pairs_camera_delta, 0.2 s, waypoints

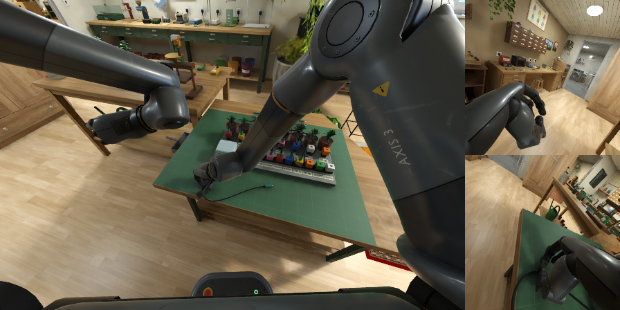R -105 120 607, 1 69 73, -69 -52 50, 0, tips 18 37 108, 24 50 109, 6 45 63, -14 43 56. L -336 -77 429, -62 -3 78, 72 -41 56, 0, tips 13 -40 106, 25 -53 108, 6 -43 70, -13 -41 62. Base. Head -1 47. Camera 528, 0 -68 -74

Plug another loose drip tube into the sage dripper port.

R: position x=+1 y=-1 z=+1 rotation rx=+0.0 ry=+3.7 rz=+4.0 thumb thumb_x=+1 thumb_y=+13 thumb_z=-6 index index_x=-1 index_y=-12 index_z=-8 middle middle_x=+0 middle_y=+0 middle_z=+0 ring ring_x=+0 ring_y=+0 ring_z=+1 | L: position x=+1 y=+0 z=+0 thumb thumb_x=+4 thumb_y=-17 thumb_z=-10 index index_x=-1 index_y=+16 index_z=-11 middle middle_x=+0 middle_y=-1 middle_z=-2 ring ring_x=+0 ring_y=-1 ring_z=-2 | base forward=+0 left=+0 turn_left=+0.0
